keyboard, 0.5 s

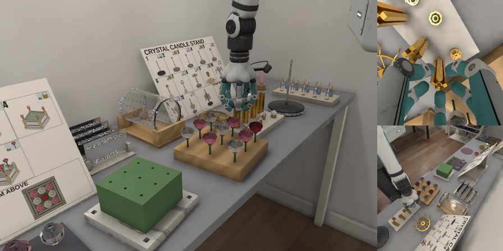R 151 333 882, 0 100 0, -66 0 -75, 35, tips 0 -26 147, 24 -8 146, 15 21 146, -15 21 147, -24 -8 147. Base. Camera 431, -1 41 91, 100 3 0

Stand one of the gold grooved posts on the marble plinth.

> x20 thumb 0 13 0 index -11 3 1 middle -7 -10 1 ring 5 -8 0 little 11 4 1
